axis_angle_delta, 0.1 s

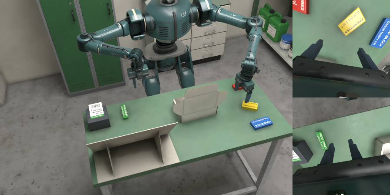R 333 -279 983, 0 0 -100, -1 100 0, 40. L 540 259 928, -1 -1 -100, 100 5 -1, 99. Base. Camera 1575 -505 2122, -70 15 -70, 26 96 -6

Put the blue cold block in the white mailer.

right position: 0.0 0.0 0.0
left position: 0.0 0.0 0.0
base: 0.2 0.0 0.0
